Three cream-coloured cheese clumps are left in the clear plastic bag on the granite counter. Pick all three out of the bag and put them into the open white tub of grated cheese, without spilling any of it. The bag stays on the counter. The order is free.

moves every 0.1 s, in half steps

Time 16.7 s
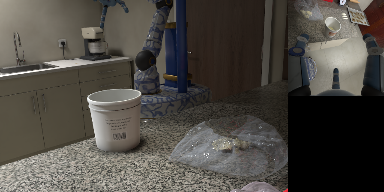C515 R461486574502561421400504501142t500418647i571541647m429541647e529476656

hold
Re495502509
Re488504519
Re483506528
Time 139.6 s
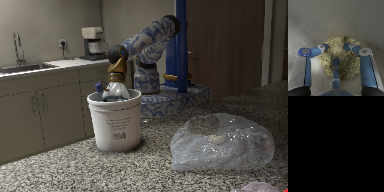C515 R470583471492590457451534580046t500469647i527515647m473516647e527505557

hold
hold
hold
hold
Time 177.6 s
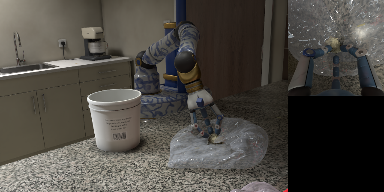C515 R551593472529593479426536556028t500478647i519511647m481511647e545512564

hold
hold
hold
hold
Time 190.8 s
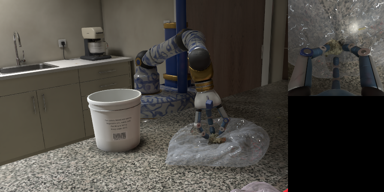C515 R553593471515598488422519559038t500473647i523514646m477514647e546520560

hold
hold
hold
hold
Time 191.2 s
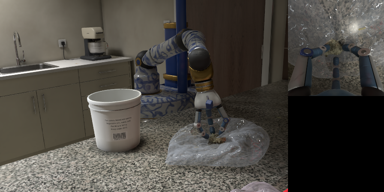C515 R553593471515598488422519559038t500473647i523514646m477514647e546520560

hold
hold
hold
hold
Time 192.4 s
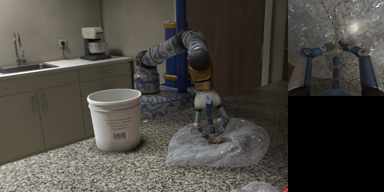C515 R553593471515598488422519559038t500473647i523514646m477514647e546520560

hold
hold
hold
hold
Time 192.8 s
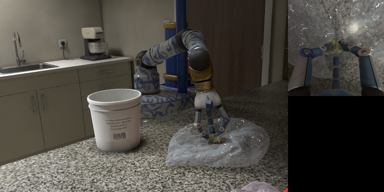C515 R553593471515598488422519559038t500473647i523514646m477514647e546520560

hold
hold
hold
hold
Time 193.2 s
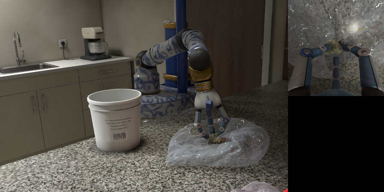C515 R553593471515598488422519559038t500473647i523514646m477514647e546520560

hold
hold
hold
R502500500t500495500i504502500m496502500
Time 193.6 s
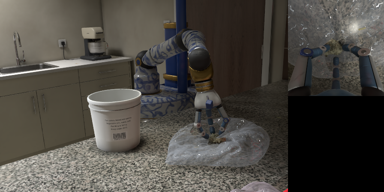C515 R553593471515598488422519559038t500473647i523514646m477514647e546520560

R504502500500500498500t500489500i509505500m491505500
R506504499i509505500m491505500
R506506499498500498500t500493500m493504500
R508508499500500500500t500496500
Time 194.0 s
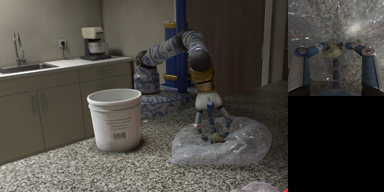C515 R554594471516598488422520559059t500463647i532519646m468519647e546521560

R506508499t500499500
R504510498502500504500
R504508498505500506500
R502508498505500508500
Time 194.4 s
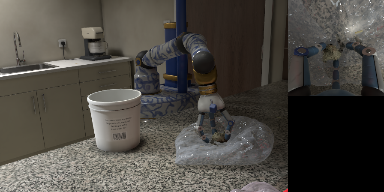C515 R555596471513599490421516560060t500462647i533519646m467519646e546523558

R500506500
R500504500502500502500
hold
hold
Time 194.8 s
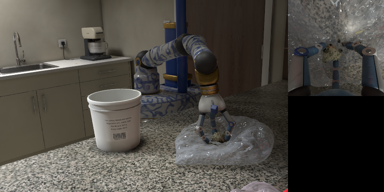C515 R555596471511599492421514560060t500462647i533519646m467519646e545525557

R500504500
Ri500500501
Rm501501501
hold
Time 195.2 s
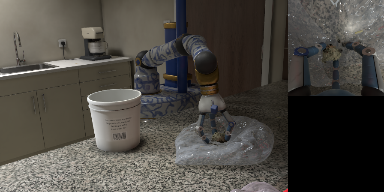C515 R555596471511599492421514560060t500462647i533519647m467519647e545525557

hold
hold
hold
hold
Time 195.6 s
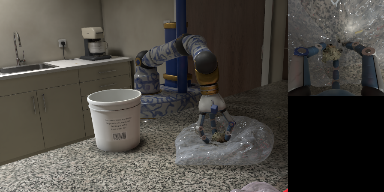C515 R555596471511599492421514560060t500462647i533519647m467519647e545525557

Ri501501500
hold
hold
Rm500501500
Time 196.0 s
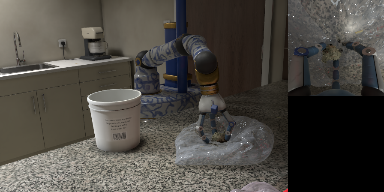C515 R555596471511599492421514560060t500462647i533519647m467519647e545525557

hold
hold
hold
hold
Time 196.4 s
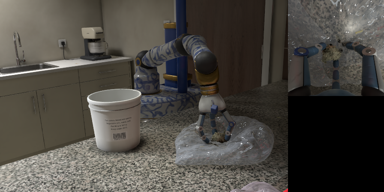C515 R555596471511599492421514560060t500462647i533519646m467519646e545525557

hold
hold
Ri500501501
hold
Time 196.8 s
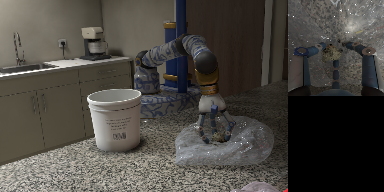C515 R555596471511599492421514560060t500462647i533519647m467519647e545525557

hold
hold
R500504500500500500500
hold
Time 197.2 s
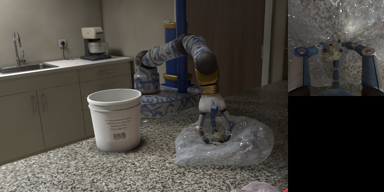C515 R555596471511599492421514560060t500462647i533519647m467519647e545525557

Rm500501500
hold
hold
hold
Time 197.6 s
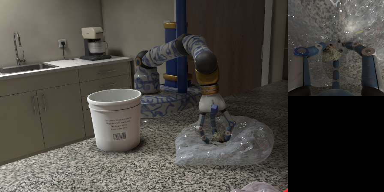C515 R555596471511599492421514560060t500462647i532519647m467519646e545525557

Ri501500500
hold
hold
Rm500501501
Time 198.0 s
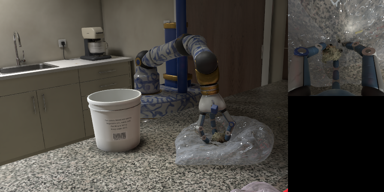C515 R555596471511599492421514560060t500462647i533519647m467519646e545525557

hold
hold
hold
hold
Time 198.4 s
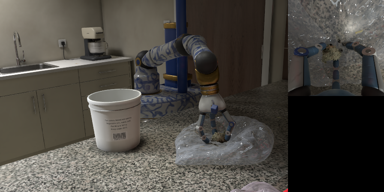C515 R555596471511599492421514560060t500462647i533519647m467519647e545525557

hold
Ri501501500
hold
hold
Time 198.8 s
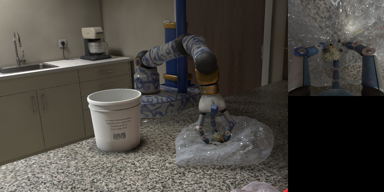C515 R555596471511599492421514560060t500462647i533519647m468519647e545525557

hold
hold
hold
hold
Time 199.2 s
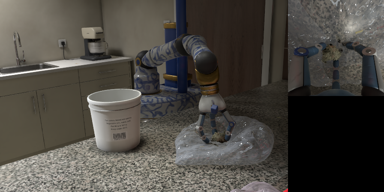C515 R555596471511599492421514560060t500462647i533519647m468519647e545525557

hold
Rm499502500
hold
hold
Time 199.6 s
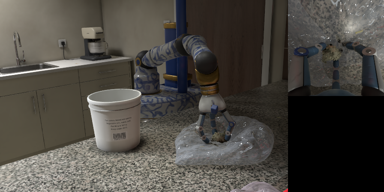C515 R555596471511599492421514560060t500462647i533519646m467519646e545525557

hold
hold
hold
R500502500t500503500i498499500m502499500
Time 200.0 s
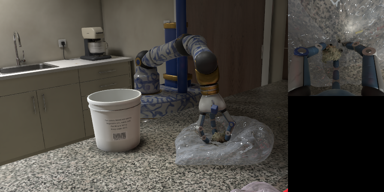C515 R555596471511599492421514560060t500462647i533519646m467519646e545525557

R500500502t500508500i493496500m507496500
R502500502500500502500t500512500i490494500m510494500
R504498502t500512500i490494500m510494500
R504498504502500504500t500508500i490494500m510494500
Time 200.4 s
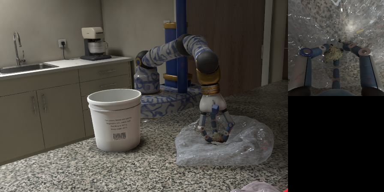C515 R555596471510599492421513560041t500472647i524514647m474517647e545526557

R504500504502500504500t500505498i496498499m505496498
R504500504502500504500t500509497i492495497m511492496
R504500502502500504500t500513496i490494496m514490494
R504500502i491495496
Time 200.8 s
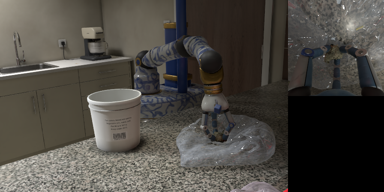C515 R556596472507600494421509560028t500477646i515509644m480516646e545527557

R502502502502500502500m510490495
R502500502t500509497m510490495
R502502500
R502502500
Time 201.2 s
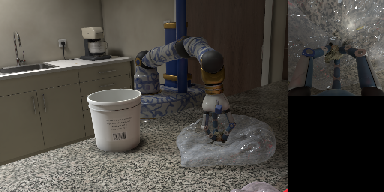C515 R557596472507600495421508560026t500478646i514508643m481515646e545528556

hold
R502502500t500509497
hold
R506504495498504498500
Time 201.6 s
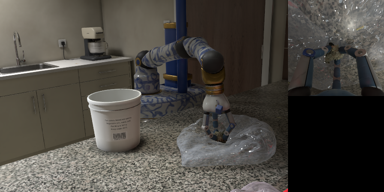C515 R557596472507600495421508560025t500479646i514508643m481515646e545528556

R511504491498510496500i496497499
R517502486495516494500
R522502481493520493500
R526502479493524493500i495497498
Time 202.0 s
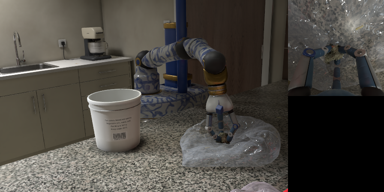C515 R561597469510599490429514569024t500479646i514508644m482515646e545529556

R524502477493524493500t500509497m509490496
R521502474491524491500
R521500474491526491500
R519500474491526493500m509491496
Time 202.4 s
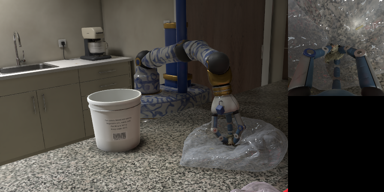C515 R565597463512598483443521580023t500479647i513507644m482514646e544532554

R517500474491522495500i496498498
R514500480493516495500t500507497i497498499m508492497
R508500485496512496500i498499499m507492497
Rt500506498i498499500m506493498
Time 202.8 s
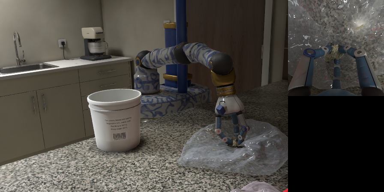C515 R568596460512597478453525585023t500479647i514508644m482514646e543534553

R502500496498502498500i499500500
Rt500505498m505493498
Ri499500500m504494498
Rt500504498i501501500m503495498
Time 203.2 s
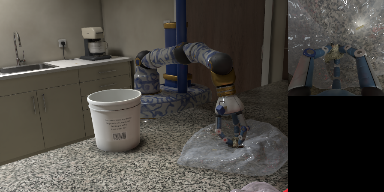C515 R568596459513597478453526584024t500479647i514508645m482514646e543534553

Rt500504499i501501501m502495499
Ri501501501
Rt500505498i499500500m504494498
hold
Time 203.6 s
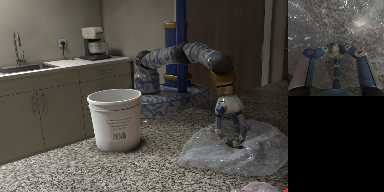C515 R568596459513597478453526584026t500478647i516509645m482514646e543534553

Ri499500500m503495499
Rt500504499i500501500m502495499
Ri499500500m503495499
hold
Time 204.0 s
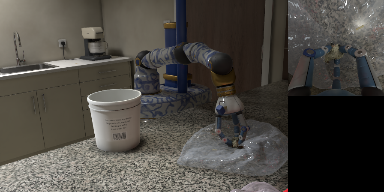C515 R568596459513597478453526584026t500478647i516509645m482514647e543534553

Ri500501500m502495499
hold
Ri501501500m501496499
Rt500503499
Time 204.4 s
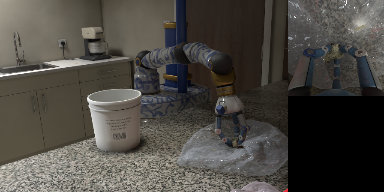C515 R568596459513597478453526584026t500478647i516509645m482514647e543534553

Ri501501501
hold
Rt500504498i499500500m502495499
hold
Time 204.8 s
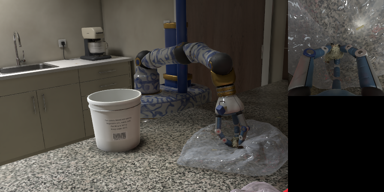C515 R568596459513597478453526584027t500478647i517510646m482514646e543534553

Rt500504499i500499500
Rt500505499i499499500m503495499
Rt500506498i497498499m504494498
Rt500505498i498499499m503495499
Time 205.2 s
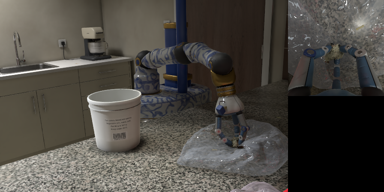C515 R568596459513597478453526584026t500479647i516509646m482514646e543534553

R500502500
Rt500504499i500500499m502495499
Rt500503499i501500500m502496499
Rm501496499
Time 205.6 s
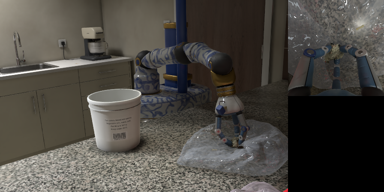C515 R568596459513597478453526584027t500478647i517510646m482514646e543534553

hold
Rm501496500
hold
hold
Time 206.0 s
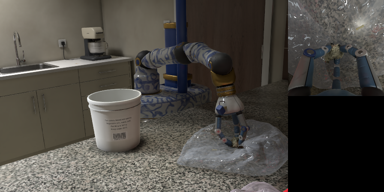C515 R568596459513597477453526584027t500478647i517510646m482514647e543534553

hold
hold
Rt500503499
hold
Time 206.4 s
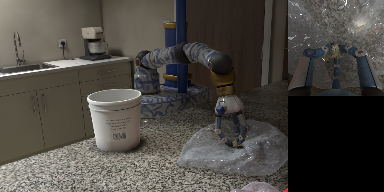C515 R568596459513597478453526584027t500478647i517510646m482514647e543534553

hold
hold
hold
hold
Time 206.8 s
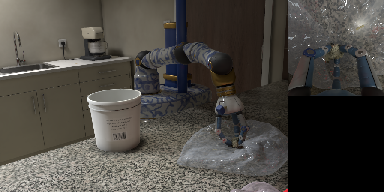C515 R568596459513597478453526584027t500478647i517510646m482513647e543534553

Rm500497500
hold
hold
hold
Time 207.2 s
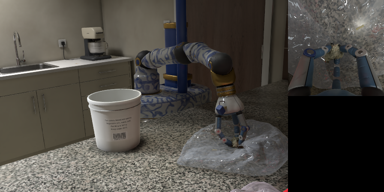C515 R568596459513597478453526584027t500478647i517510646m482514647e543534553

Ri500501501
hold
hold
hold
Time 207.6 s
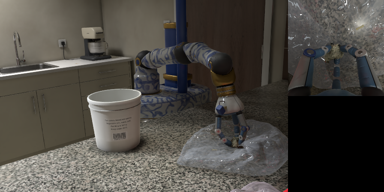C515 R568596459513597478453526584027t500478647i517510647m482514647e543534553

hold
hold
hold
R500498500
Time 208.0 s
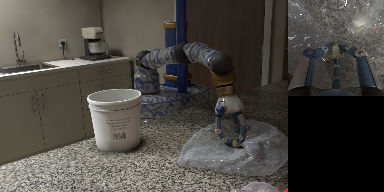C515 R568596459513597478453526584027t500478647i517510647m482514647e543534553

R498492498
R494482499496500500500
R490472497492500501500m502496499
R490460499486498500500
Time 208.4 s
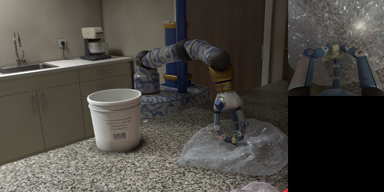C515 R566592459513596474453529583028t500478647i517511647m480514648e545531555

R486454500482496498500
R484444504476494499500
R485436506472492499500
R487428507470488499500
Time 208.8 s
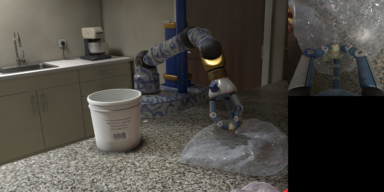C515 R564582459516590460450542576028t500478647i517511647m480514648e552518565

R485422510470488501500
R485422510472488501500e502430552
R489428509474488501500e493436545
R493446507480490500500
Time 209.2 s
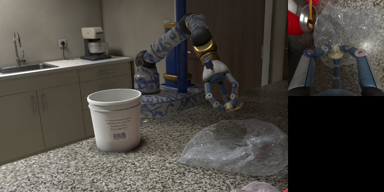C515 R561564460522579443443558559028t500478647i517511647m480514648e552504576

R494464505486494502500
R498482502
R498494500498500500500
hold
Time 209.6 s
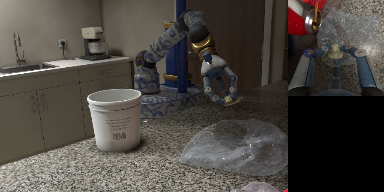C515 R561561460522577440442560555028t500478647i517511647m480514648e552500579

hold
hold
hold
hold
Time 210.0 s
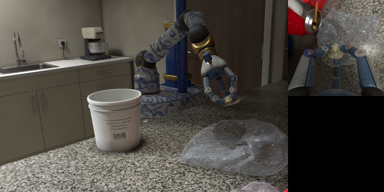C515 R561561460522577440442560555028t500478647i517511647m480514648e552500579

hold
hold
hold
hold
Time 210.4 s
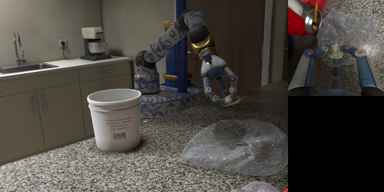C515 R561561460522577440442560555028t500478647i517511647m480514648e552500579

hold
hold
hold
hold
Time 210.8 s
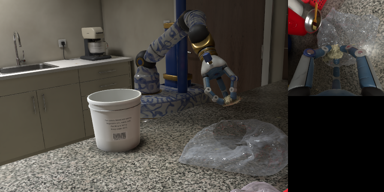C515 R561561460522577440442560555028t500478647i517511647m480514648e552500579

hold
hold
hold
hold
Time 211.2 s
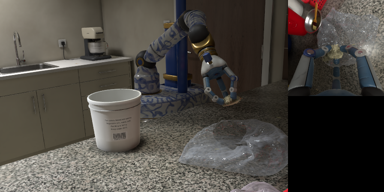C515 R561561460522577440442560555028t500478647i517511647m480514648e552500579

R488494501
R472488505498502500500
R447478510494504503500
R425470514494506505500
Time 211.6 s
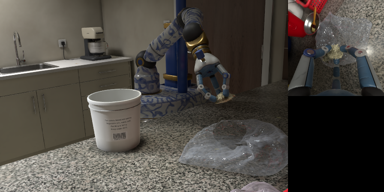C515 R553558462520575437442561554028t500478647i517511647m480514648e550498580

R409464516495508507500
R401462515493508507500
R399460517493510507500
R397460517493510507500
